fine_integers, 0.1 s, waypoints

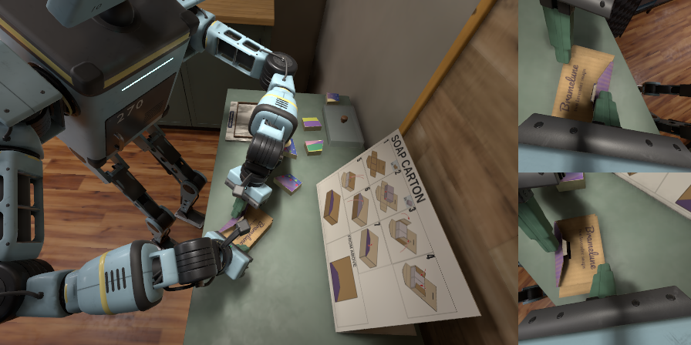R 546 -171 51, 15 56 -81, 98 -16 7, 0. L 477 -95 65, -13 -41 -90, -98 19 6, 0. Base. Camera 673 -382 695, -26 55 -79, 87 49 5
54621,-17073,5128,-20431,-17784,-7209,0,47743,-9533,6543,17591,-21138,3292,0,0,0,0

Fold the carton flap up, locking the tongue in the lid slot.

54455,-16957,4125,-20445,-17748,-6934,11,47568,-9631,5943,17702,-21059,3319,0,25,38,-5
